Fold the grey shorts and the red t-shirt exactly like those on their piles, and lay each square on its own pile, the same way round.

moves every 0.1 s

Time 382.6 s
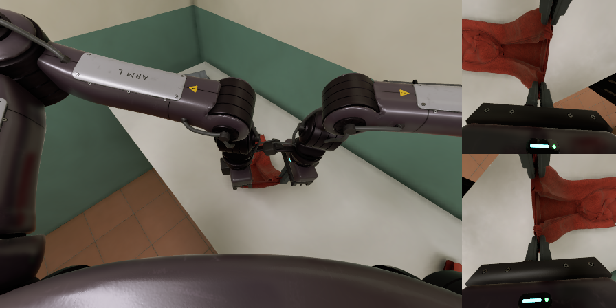C555 R541615309489599502490496599004e615530281 L510615308510599504510503401005e433526306 E500554

R499497505499500500500e495489502 L499497506499500500500
R498494512e491484504 L498494513
R498492519499500499500e490487507 L497492519499500500500
R497492522498500499500 L497492522499500499500
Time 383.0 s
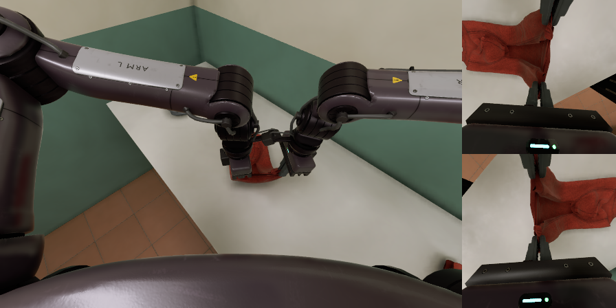C554 R541613316490599501490498600004e612526283 L510613315510599502510501400005e432525306 E500554

R497493525 L497493525498500499500
R497495526499500500500 L497495527
R497497528499501500500 L497497528499500500500
R497499528498501500500 L497499527499500500500
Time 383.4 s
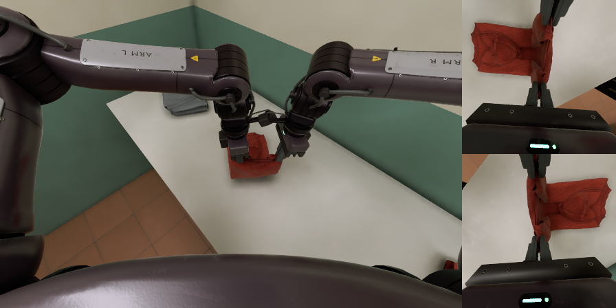C555 R540612328490599498491501600004e607524287 L509611327511599500510499400005e432525306 E500554

R497500527498500499500 L497500527498500500500
R497500525e482497513 L497501525
R498501521499500500500e484498511 L497501521499500500500
R498500516 L498500516
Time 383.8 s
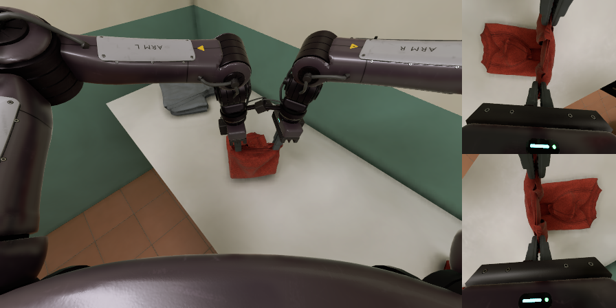C555 R539612339490599495491504600004e600524292 L509612337511599497510496401005e436526306 E500554

R499500508 L498500508
hold
L499499499
hold
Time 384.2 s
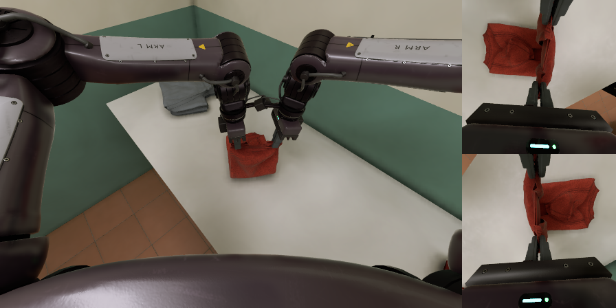C555 R539612340490599496491503600004e598524294 L508612339511599497510496401005e437526306 E500554

R499499499
hold
hold
L500499498
R500499497 L500499497 B501501499
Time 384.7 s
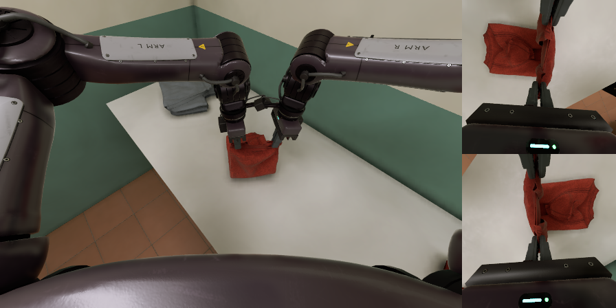C555 R539612340490599496491503600004e598524294 L508612339511599498510496401005e437526306 E500554

R501499496 L501499496 B503503499
R502499496500499500500 L501499495 B504504498
R501500495 L501500495 B504505498
R502500494 L502500494500499500500 B505505498
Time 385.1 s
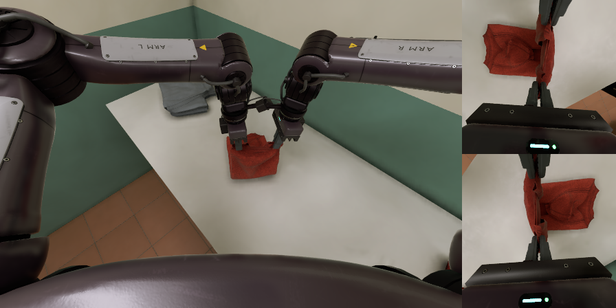C555 R540612339490599496490503599004e600524293 L509612338511599498510497401005e437526306 E500554

R503499493 L503499492 B506506497
R504499492499499499500 L503499491500499500500 B507507496
R505499492 L504500491e503499500 B508508496
R504499492500499500500 L504500491e504498500 B509509496
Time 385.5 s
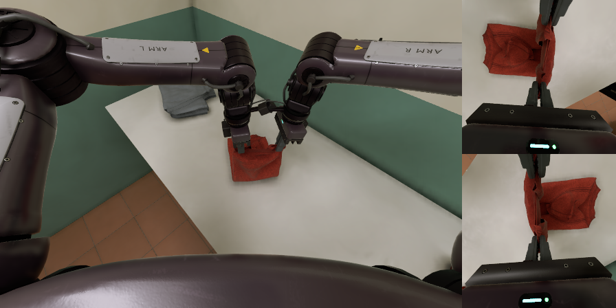C555 R541612336490599495489504599004e601524292 L511612335510599498511497401005e437526307 E500554

R505499491 L505499490500499500500 B509509496
R506499490500499500500 L505499489 B510510496
R506499489 L506499488500499500500 B511510495
R506499489500499499500 L506499488500499499500 B511511494
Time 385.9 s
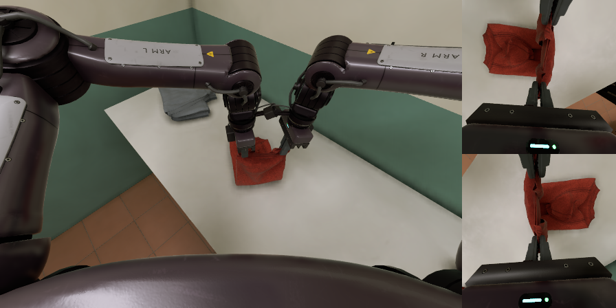C555 R544612332490599495488504599004e606524289 L514612330511599498512497401005e439526307 E500554

R506499489 L506500488 B511511495
R506499489500499500500 L506499488500499500500 B511511495
R506499489500498500500 L506499487500499500500 B512511495
R508500488 L507499487500499500500 B512512494
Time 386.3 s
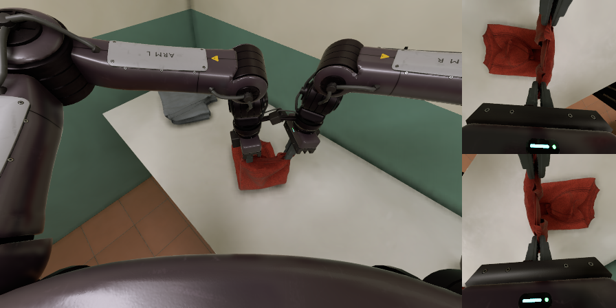C555 R548612328490599495486504599004e609525285 L517612325511599498514496401005e440526307 E500554

R507500489 L507500488500499500500 B512512494
R506499489500499500500 L507500488500499500500 B511512494
R507498489 L507499488500499500500 B511511495
R507499489499499500500 L507499487500499500500 B511511495
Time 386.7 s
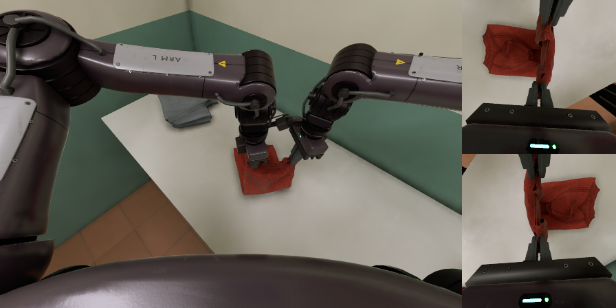C555 R551612323490599495485503599004e613526281 L521612320511599498515497401005e443527307 E500554

R507499489499498500500 L506499488500499500500 B511511495
R506500490 L506500490500499500500 B511511495
R505499491e505498493 L505500490500499500500 B510510495
R505499491500499499500 L505499490 B509509496
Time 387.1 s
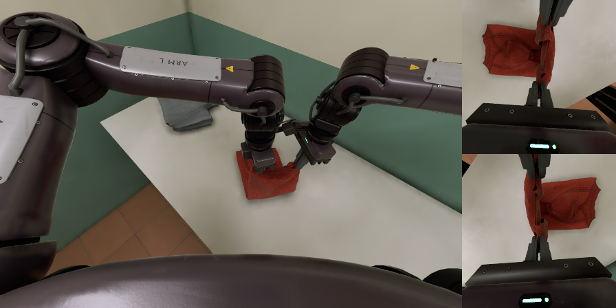C555 R554612320490599494483504598004e616526277 L524612316511599498517496402005e445527307 E500554

R505499491 L505498490500499500500 B509508496
R505499491500499500500 L505499491 B508508496
R505499493 L504500493e504499500 B507507496
R503499494 L503499493500499499500e504497499 B506506497
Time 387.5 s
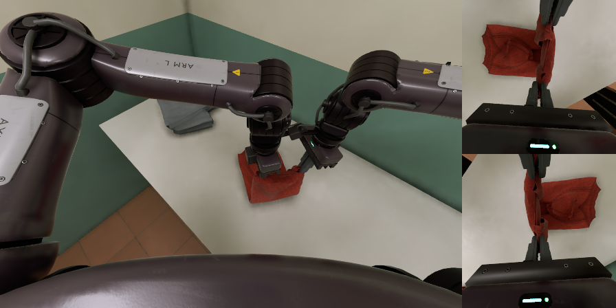C555 R556612317490599494482504598004e618527275 L526612313511599498518496402005e447527308 E500554

R502499495 L502499494e502500500 B505505498
R502500495 L502500495e504501500 B504505498
R502499496500499500500 L501499495e504501500 B504504498
R501499497 L501499496 B503503499
